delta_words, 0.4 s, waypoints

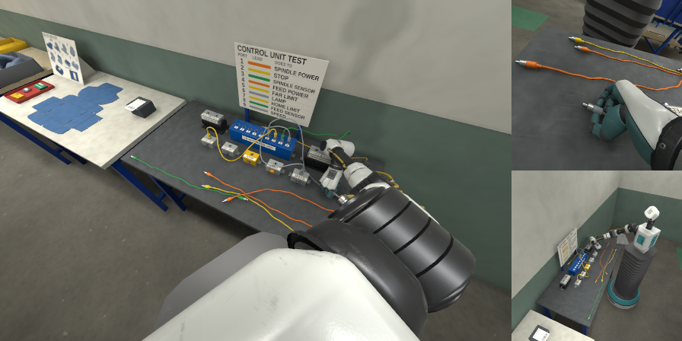R 366 734 370, 28 94 -21, -69 5 -72, 4, tips 18 33 107, 18 60 108, 6 44 74, -10 40 66, -22 39 60. Base. Head -33 55. Camera 730, 0 82 57, 100 0 0

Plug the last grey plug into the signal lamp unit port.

R right 1 down 2 tipaway 0 close 4t502518490i503483491m500500495r500500495l502500496 B500500500
